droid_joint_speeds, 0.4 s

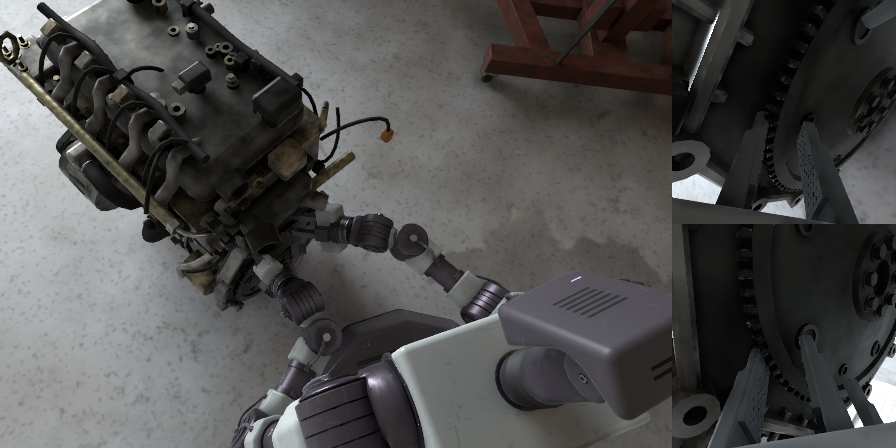R joints 12 0 -30 85 -27 -34 -43, 527 133 295, 54 67 -51, -72 6 -69, 29. L joints -2 23 -45 113 62 -53 -65, 475 232 290, 77 22 -60, -44 -51 -74, 28. Torso joints 252. Camera 79 272 1416, 34 -20 -92, -32 -94 8

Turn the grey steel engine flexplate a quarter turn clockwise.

[0.02, 0.01, 0.06, -0.06, -0.10, 0.08, 0.09, 1.00, 0.05, -0.10, -0.02, -0.03, 0.19, -0.02, -0.27, 1.00, 0.000]
